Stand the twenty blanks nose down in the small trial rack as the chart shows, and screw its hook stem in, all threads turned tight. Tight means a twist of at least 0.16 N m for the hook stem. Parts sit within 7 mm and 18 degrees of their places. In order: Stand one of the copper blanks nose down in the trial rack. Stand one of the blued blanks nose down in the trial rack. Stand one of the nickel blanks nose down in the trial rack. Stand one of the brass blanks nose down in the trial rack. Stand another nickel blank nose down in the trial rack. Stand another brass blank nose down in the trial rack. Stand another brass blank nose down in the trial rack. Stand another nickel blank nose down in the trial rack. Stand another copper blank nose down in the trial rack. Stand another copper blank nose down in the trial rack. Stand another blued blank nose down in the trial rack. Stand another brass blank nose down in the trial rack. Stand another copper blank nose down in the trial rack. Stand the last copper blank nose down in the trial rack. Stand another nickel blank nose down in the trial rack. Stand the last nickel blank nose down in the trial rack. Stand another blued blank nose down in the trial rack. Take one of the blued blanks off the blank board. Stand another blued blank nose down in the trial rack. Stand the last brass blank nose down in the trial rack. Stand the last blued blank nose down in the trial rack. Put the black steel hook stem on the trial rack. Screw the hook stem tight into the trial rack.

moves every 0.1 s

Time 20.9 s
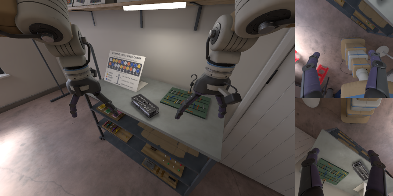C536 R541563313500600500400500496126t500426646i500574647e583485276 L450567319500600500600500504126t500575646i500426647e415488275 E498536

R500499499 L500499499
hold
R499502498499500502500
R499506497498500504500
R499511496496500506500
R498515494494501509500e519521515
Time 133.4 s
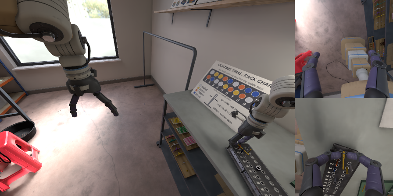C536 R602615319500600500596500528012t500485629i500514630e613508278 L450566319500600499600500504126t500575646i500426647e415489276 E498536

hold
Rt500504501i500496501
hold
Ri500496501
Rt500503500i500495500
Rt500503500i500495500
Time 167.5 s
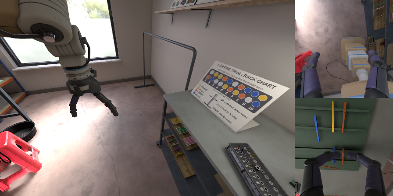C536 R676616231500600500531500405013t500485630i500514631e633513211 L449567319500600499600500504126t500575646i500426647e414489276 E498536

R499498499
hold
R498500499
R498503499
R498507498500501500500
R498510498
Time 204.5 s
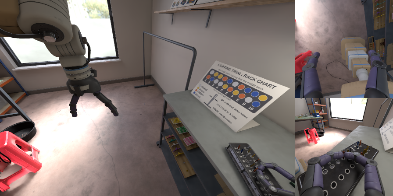C536 R599610292433523570572500569000t500491630i500507631e627562194 L450567319500600499600500504126t500575646i500426647e414489276 E498536

hold
hold
Rt500502499i500496498
Rt500501500i500499500
Rt500498500i500502500
Rt500495500i500505500
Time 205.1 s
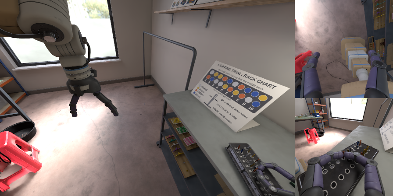C536 R599610292433523570572500569001t500490630i500508631e627562194 L450567319500600499600500504126t500575646i500426647e414489276 E498536

Rt500494500i500507500
hold
hold
hold
R500497499500500499500
R500493498
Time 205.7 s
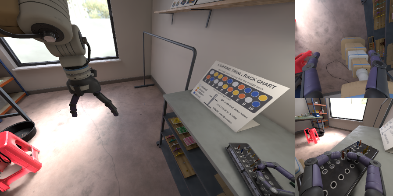C536 R599610292433523570572500569013t500485630i500514631e627562194 L450567319500600499600500504126t500575646i500426647e414489276 E498536

R500489497503498494500
R501485497507495486500
R502484498512491476500
R502483499516487466500
R503485498519484460500e507473501
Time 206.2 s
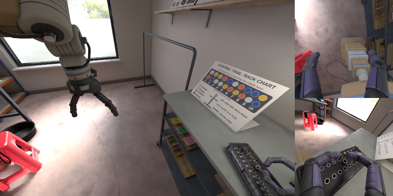C536 R600604291434535567557465574013t500485630i500514631e629552193 L450567319500600499600500504126t500575646i500426647e414489276 E498536

R505486498520480457500e506474503
R508488498519477458500e506475507
R510490497518474459500
R511492497517472460500
R513493497516469461500
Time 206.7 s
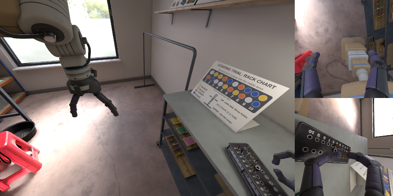C536 R606599290444561557478424561013t500485630i500514631e632538196 L450567319500600499600500504126t500575646i500426647e414489276 E498536

R516496496514468463500
R519497495513465464500e506484517
R521499495512463465500
R523501495510461467500
R525502494508460469500
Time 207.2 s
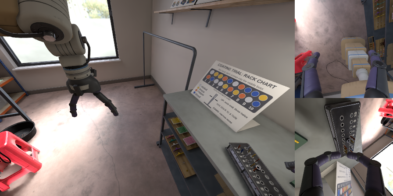C536 R617599287459581541412453504013t500485630i500514631e635528204 L450566319500600499600500504126t500575646i500426647e414489276 E498536

R527504493507459471500
R530506492505456471500
R532508492503455473500e506494525
R535510492501454475500e506497526
R538511491499453478500e506499527
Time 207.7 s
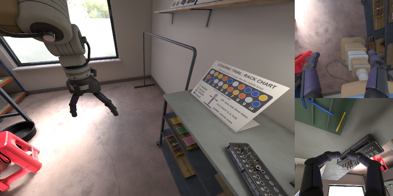C536 R634603283476594523427498432013t500485630i500514631e637523216 L450566319500600500600500504126t500575646i500426647e414489276 E498536

R541513490497452479500e505500529
R542515490496452481500e503497529
R540516490495456485500e502499527
R538516490494461487500e502503526
R529514492495470490500e501503520
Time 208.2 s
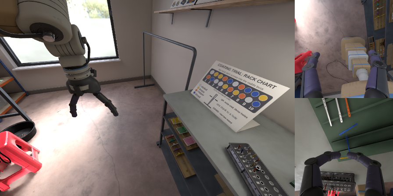C536 R656612278495600504502504400013t500485630i500514631e638523230 L450566319500600500600500504126t500575646i500426647e414489276 E498536

R517510495497482494500
R508505496498492496500
R503501498500497498500
hold
hold
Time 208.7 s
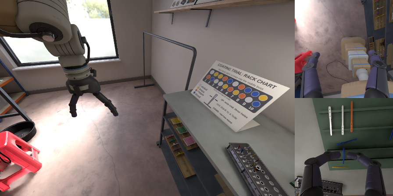C536 R661616277500600500520500402013t500485630i500514631e639524233 L450566319500600500600500504126t500575646i500426647e414489276 E498536

hold
R499502498
R499506497
R498510497
R498511498500500499500
R499509499
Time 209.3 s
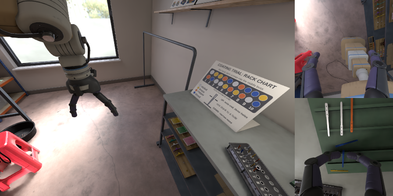C536 R661620277500600500520500402013t500485630i500514631e639525233 L450566319500600499600500504126t500575646i500426647e414489276 E498536

R499505499
hold
R499500498
hold
hold
Rt500506500i500496500
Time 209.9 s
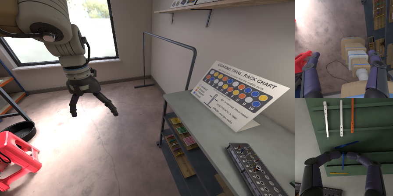C536 R662622277501600500520500402012t500485630i500514630e639526233 L450566319500600499600500504126t500575646i500426647e414489276 E498536

hold
Ri500496500
Rt500503501i500496501
Rt500503501i500496501
Ri500496501
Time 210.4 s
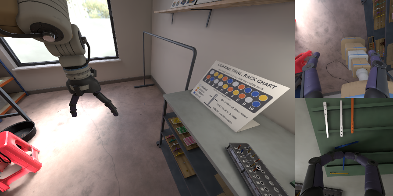C536 R662622277501600500520500402000t500492630i500509631e639526233 L450566319500600499600500504126t500575646i500426647e414489276 E498536

Rt500499500i500499500
Rt500501498i500496497
Rt500503497i500494496
Rt500504497i500493496
R498498499
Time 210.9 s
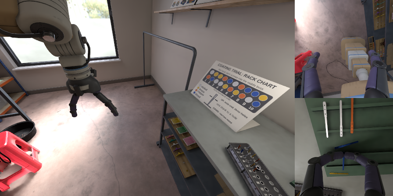C536 R662622277501600500520500402000t500492629i500508630e639526233 L450566319500600499600500504126t500575646i500426647e414489276 E498536

R498496499
R498492499500502500500
R497487499501504501500
R494485501503510503500
R489486502505520505500
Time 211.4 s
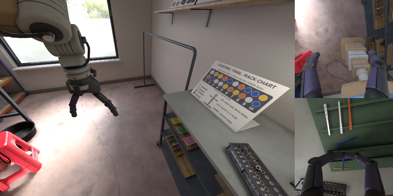C536 R660617277498600503508503400000t500492629i500508630e639524232 L450566319500600499600500504126t500575646i500426647e414489276 E498536

R482487504506531508500
R477487505507540511500
R475488507507544514500
R474488507507546517500
R474488507505546519500
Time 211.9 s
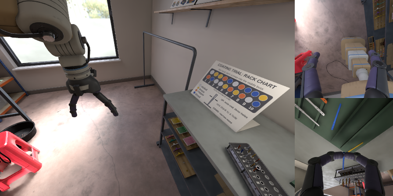C536 R647611282484596522435506424000t500492629i500508630e637521221 L450566319500600499600500504126t500575646i500426647e414489276 E498536

R474488507504546521500
R475488507502544523500
R474488507501543525500
R474489507499542527500
R475489507498541529500e497516479
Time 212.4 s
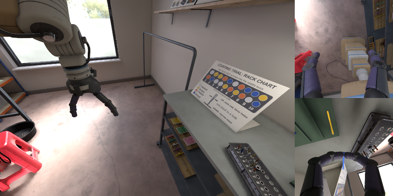C536 R633606287469585542405469493000t500492629i500508630e635524209 L450566319500600499600500504126t500575646i500426647e414489276 E498536

R476489506497538530500e496517480
R476490506496537532500e496518480
R477490506495536534500
R479490506494534535500
R479491505492532537500
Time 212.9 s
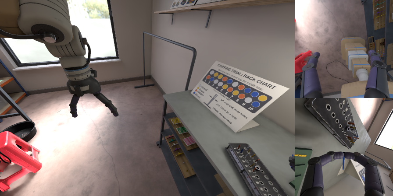C536 R621601291456567560455426550000t500492629i500508630e633534198 L450567319500600499600500504126t500575646i500426647e414489276 E498536

R480492505491530538500
R482492505490528539500
R482492505489526541500e492528490
R484493504489524542500
R485494503488522543500
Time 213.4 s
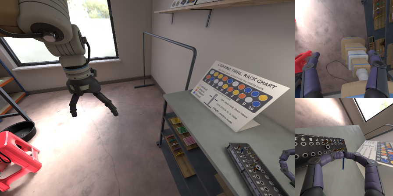C536 R612597294447544572541438567000t500492629i500508630e629547192 L450566319500600499600500504126t500575646i500426647e414489276 E498536

R487495503488519543500
R488496503487516543500
R490499503488513538500
R491503503491509531500
R493505503494506520500
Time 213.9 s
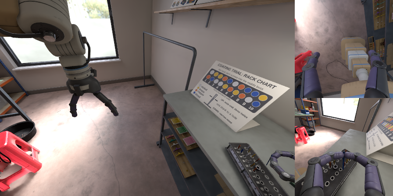C536 R606597297443522579580495559000t500492629i500508630e624560189 L450566319500600499600500504126t500575646i500426647e414489276 E498536

R495505503497503509500
R497503501
R499501500
hold
hold
hold
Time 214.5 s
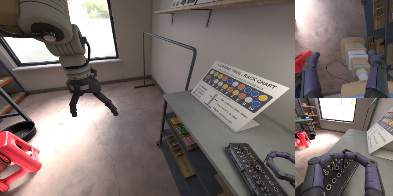C536 R606598298443521580581499558000t500492629i500508630e624563190 L450566319500600499600500504126t500575646i500426647e415489276 E498536

R497501500
R496503501499500500500
R497506501
R498508499e500506504
R499507499e500506504
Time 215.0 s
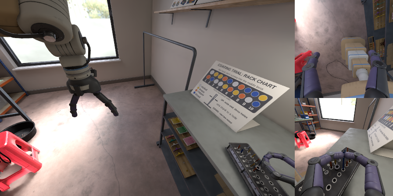C536 R605602298443522579581500558000t500492629i500508630e624565191 L450567319500600500600500504126t500575646i500426647e414489276 E498536

R500505498e501503503
R501505497e501502502
R501505495
R503505493
R504505493
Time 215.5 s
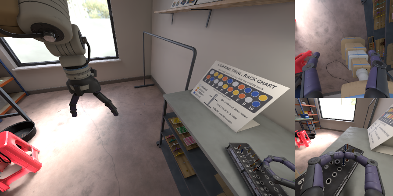C536 R606605296443522579581500558000t500492629i500508630e624565191 L450566319500600499600500504126t500575646i500426647e415489276 E498536

R502507495500499500500
R500509497
R499508499
R499505500
R499502499
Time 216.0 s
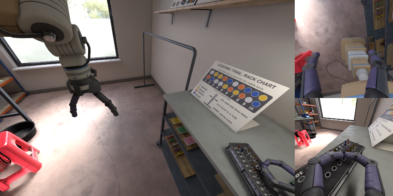C536 R607610296442522579581500559000t500492629i500508630e624566192 L450566319500600499600500504126t500575646i500426647e414489276 E498536

R499500499
hold
hold
Rt500503499i500494497
Rt500501499i500498499
Rt500499500i500501500
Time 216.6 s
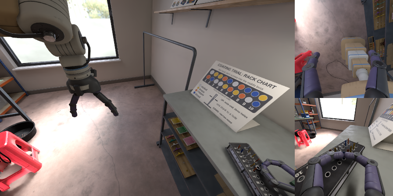C536 R607610296442522579581500559000t500491630i500508630e624566193 L450566319500600499600500504126t500575646i500426647e414489276 E498536

Rt500497500i500504500
Rt500494500i500506500
hold
hold
hold
hold
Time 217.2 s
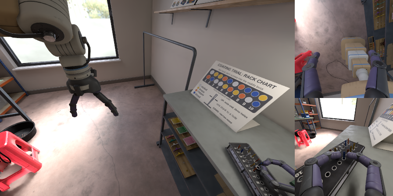C536 R607610296442522579581500559012t500485630i500514630e624566193 L450566319500600499600500504126t500575646i500426647e415489276 E498536

R500495498i500501501
R503491496500500499500
R510487491498500495500
R518484485495499491500
R530483477492497485500
